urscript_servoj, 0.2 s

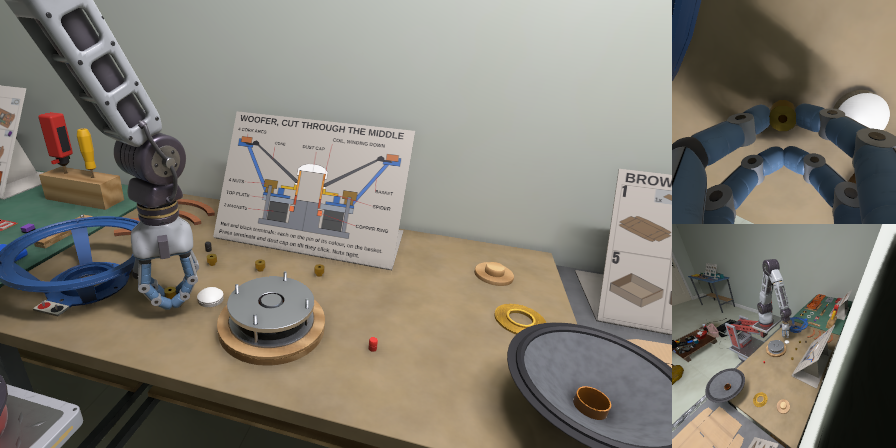R joints 20 15 140 0 25 31, 626 -115 32, -1 0 -100, 62 -78 -1, 15, tips 18 -16 146, 18 15 146, -18 5 146, -18 -6 146. Torso joints 330. Base. Camera 109 -533 488, 87 21 -45, 26 -96 5
servoj([0.3481, 0.2631, 2.4520, 0.0046, 0.4338, 0.5496])
rq_move(225)
set_thumb([0.018, -0.016, 0.146])
set_index([0.018, 0.015, 0.146])
set_middle([-0.018, 0.005, 0.146])
set_ring([-0.018, -0.006, 0.146])
set_torso([0.330])
set_base([0.000, 0.000, 0.0000])

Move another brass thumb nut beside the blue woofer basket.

servoj([0.3503, 0.2874, 2.4611, 0.0257, 0.3980, 0.5105])
rq_move(255)
set_thumb([0.018, -0.004, 0.142])
set_index([0.018, -0.002, 0.139])
set_middle([-0.018, -0.010, 0.138])
set_ring([-0.018, 0.008, 0.138])
set_base([0.000, 0.000, -0.0001])
